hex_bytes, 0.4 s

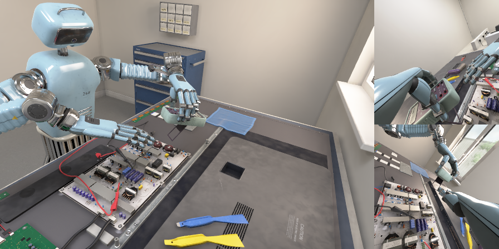R -204 430 565, 1 100 0, 94 -1 35, 54, tips 58 140 61, 29 204 86, 5 217 92, -20 206 88, -45 176 76. L -9 347 700, -12 97 -23, -43 16 89, 73, tips 16 -42 130, 25 -131 128, 6 -131 128, -12 -132 122, -27 -130 106. Camera 1395, 4 48 87, 100 -8 0

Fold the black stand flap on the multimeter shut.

8DA828A4C7F67FF61080B80080080080080080080080080080080080080080080079E7C272E7D0A9969B769800800800800800800800800800800800800800800800
